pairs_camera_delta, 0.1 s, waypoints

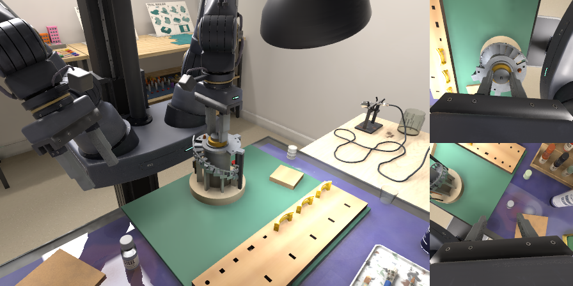R -203 48 487, 41 83 37, -26 50 -83, 61. L 6 -23 665, -1 86 50, -65 -39 66, 33. Base. Camera 488, 0 -86 -51

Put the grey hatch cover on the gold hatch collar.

R: position x=+0 y=+0 z=+0 rotation rx=-0.4 ry=+0.2 rz=+0.3 | L: position x=+0 y=+2 z=+1 grip=-1 | base forward=+0 left=+0 turn_left=+0.0
